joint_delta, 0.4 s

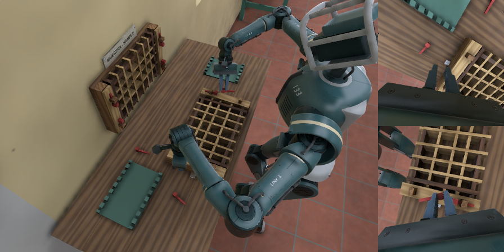R joints 87 53 -99 105 -69 67 110, 408 -150 136, -19 43 -88, 91 42 1, 15. L joints 93 70 -96 109 -90 87 -126, 420 340 172, 0 0 -100, 26 -97 0, 18. Torso joints 414. Base. Camera 235 740 1039, 22 -54 -81, -92 -38 1

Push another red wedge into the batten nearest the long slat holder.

R481609455644332336859485 L500499500499500500500500 B500500500
